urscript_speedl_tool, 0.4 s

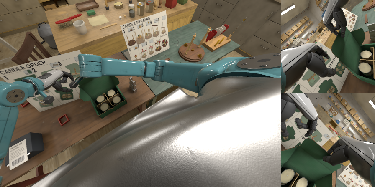R -253 400 329, -12 98 18, -55 -22 81, 0, tips 15 40 124, 17 51 125, 6 44 70. L -362 414 267, 2 98 20, -9 21 -97, 28, tips 15 -17 124, 15 -77 126, 6 -44 75. Base. Camera 649, 0 89 46, 100 0 0

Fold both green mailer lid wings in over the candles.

speedl(in_tool([0.002, -0.036, 0.000, -0.57, -0.02, -0.02]), a=5) # right
rq_move(255) # right
set_thumb([0.000, 0.000, 0.000]) # right
set_index([0.000, 0.000, 0.000]) # right
set_middle([0.000, 0.000, -0.011]) # right
speedl(in_tool([0.000, 0.000, 0.000, 0.00, 0.00, 0.00]), a=5) # left
rq_move(181) # left
set_thumb([0.000, 0.000, 0.000]) # left
set_index([0.000, 0.000, 0.000]) # left
set_middle([0.000, 0.000, 0.000]) # left
set_base([0.000, 0.000, 0.000])
